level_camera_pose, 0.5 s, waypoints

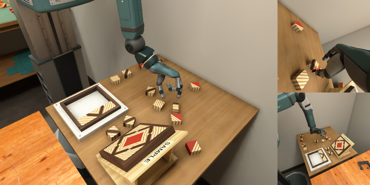R 124 495 539, 12 91 -40, 95 -22 -21, 26, tips 15 19 125, 15 75 125, 7 44 74. Base. Camera 575, 0 67 75, 100 0 0
R531624385512591460595478479026t500500500i500500500m500500500 B500500500

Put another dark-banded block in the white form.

R537627381521584450594469487027t500499500i500501500m500500499
